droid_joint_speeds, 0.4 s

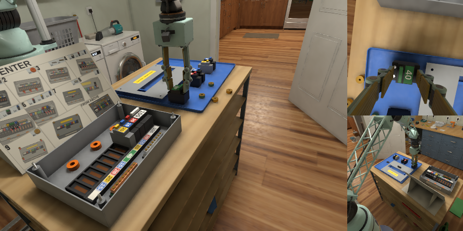R joints -10 52 85 0 43 -82, 911 157 963, 0 0 -100, -100 -5 0, 60. Torso joints 220. Base. Camera 1305 -487 1312, -46 69 -55, 86 51 -9

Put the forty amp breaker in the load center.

[0.00, 0.01, -0.01, 0.00, 0.00, 0.00, 0.89, 0.000, 0.000, 0.000, 0.000]
